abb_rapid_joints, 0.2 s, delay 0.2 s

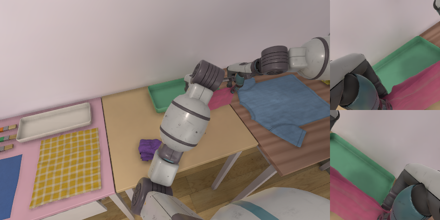R joints 104 61 -93 125 43 -66 71, 654 -201 148, 1 1 -100, 100 7 1, 0, tips 21 43 154, 26 63 155, 9 56 78. L joints 54 12 -35 120 8 -107 37, 652 1 149, -2 0 -100, -100 4 2, 0, tips 21 -48 155, 25 -67 156, 9 -56 79. Torso joints 464. Base. Camera 156 299 751, 60 -20 -77, -33 -95 -1
T_ROB_R: MoveAbsJ [103.7,61.1,-93.4,125.2,42.9,-66.4,70.8], vmax, fine, tool0;
T_ROB_R: g_MoveTo 0.0;
T_ROB_R: Set_thumb [21.3,43.2,153.5];
T_ROB_R: Set_index [25.6,63.0,154.7];
T_ROB_R: Set_middle [9.3,56.0,78.4];
T_ROB_L: MoveAbsJ [54.5,12.2,-35.2,120.0,7.7,-106.7,37.2], vmax, fine, tool0;
T_ROB_L: g_MoveTo 0.0;
T_ROB_L: Set_thumb [20.9,-48.3,154.7];
T_ROB_L: Set_index [25.4,-67.5,155.9];
T_ROB_L: Set_middle [8.8,-55.7,78.8];
Set_torso [463.9];
Set_base [0.0,0.0,0.0];

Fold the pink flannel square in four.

T_ROB_R: MoveAbsJ [100.9,61.1,-94.0,125.4,39.3,-65.4,72.4], vmax, fine, tool0;
T_ROB_R: Set_thumb [22.3,55.1,150.3];
T_ROB_R: Set_index [27.6,50.0,150.4];
T_ROB_R: Set_middle [9.3,56.0,78.3];
T_ROB_L: MoveAbsJ [51.6,13.3,-36.3,120.5,6.0,-103.8,37.8], vmax, fine, tool0;
T_ROB_L: Set_thumb [22.9,-64.9,149.4];
T_ROB_L: Set_index [27.2,-53.4,151.4];
T_ROB_L: Set_middle [8.8,-55.4,79.0];
Set_base [0.1,0.1,0.0];
